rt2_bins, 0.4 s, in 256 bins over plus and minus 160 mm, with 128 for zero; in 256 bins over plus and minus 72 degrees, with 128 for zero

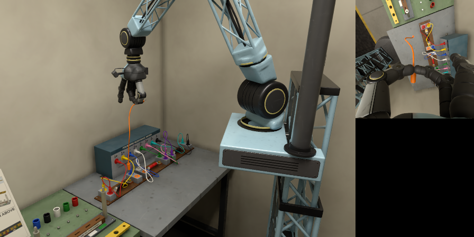R 592 -67 495, -1 0 -100, 78 -63 0, 0, tips 0 -13 159, 30 96 176, 0 7 162, -30 95 176. Base. Camera 78 1042 832, 26 -91 -32, -96 -28 1

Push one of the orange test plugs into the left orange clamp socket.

0 93 133 100 128 128 91 255 128 128 128 128 128 128 128 128 128 128 128 128 128 128 128
